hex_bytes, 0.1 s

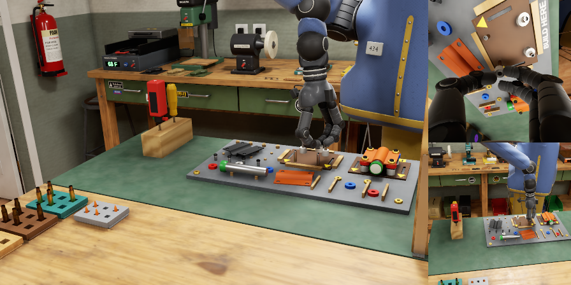R 257 443 1159, 8 99 -12, 81 0 59, 6, tips 0 -17 159, 15 15 161, -15 8 158. Camera 515, -2 34 94, 100 6 0

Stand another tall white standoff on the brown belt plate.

8198098247CB7EA80AFFF800800800800800800800800800
